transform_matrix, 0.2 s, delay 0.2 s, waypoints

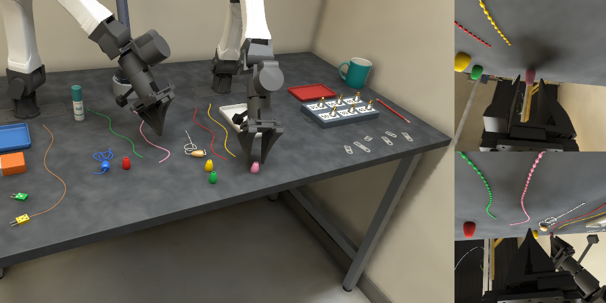R 317 -17 46, 56 35 -75, -52 85 1, 0. L 481 177 29, 61 -19 -77, 28 96 -1, 36. Camera 1101 -306 582, -69 44 -57, 46 88 12
right matrix: -0.641 -0.520 0.564 0.317 -0.387 0.854 0.348 -0.017 -0.663 0.005 -0.749 0.046; gripper: 0.000
left matrix: -0.743 0.278 0.610 0.481 0.207 0.961 -0.186 0.177 -0.637 -0.012 -0.771 0.029; gripper: 0.036

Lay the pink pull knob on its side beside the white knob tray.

right matrix: -0.642 -0.520 0.563 0.317 -0.388 0.854 0.347 -0.017 -0.661 0.004 -0.750 0.046
left matrix: -0.733 0.280 0.620 0.487 0.208 0.960 -0.189 0.175 -0.648 -0.010 -0.762 0.016
